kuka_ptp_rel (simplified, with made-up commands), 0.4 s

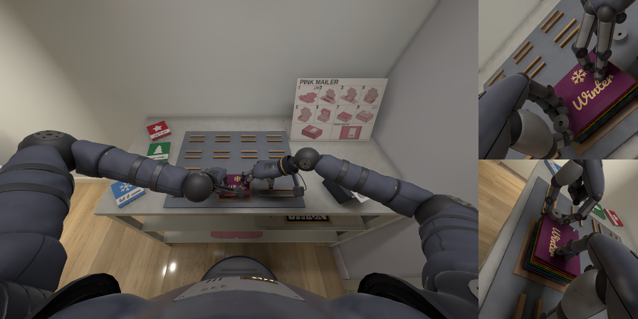R joints 47 48 -69 112 81 -46 -30, 430 -71 61, 3 15 -99, 17 97 16, 96, tips 16 -9 124, 24 102 126, 6 102 126, -10 40 66, -21 39 59. L joints 80 35 -112 129 27 -78 99, 412 68 70, 0 0 -100, -98 18 0, 17, tips 16 -30 124, 24 -62 125, 7 -62 125, -10 -43 56, -22 -42 51. Torso joints 711. Base. Head 0 52. Camera 124 0 616, 61 0 -79, 0 -100 0

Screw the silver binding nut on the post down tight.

R: GRIP(95.1)
L: PTP_REL {A1 2.87, A2 3.00, A3 -2.89, A4 0.07, A5 -0.60, A6 10.45, A7 -8.87}
L: GRIP(2.2)
L: SET_thumb({thumb_x -0.7, thumb_y 1.1, thumb_z 0.0})
L: SET_middle({middle_x 0.1, middle_y -0.5, middle_z 1.0})
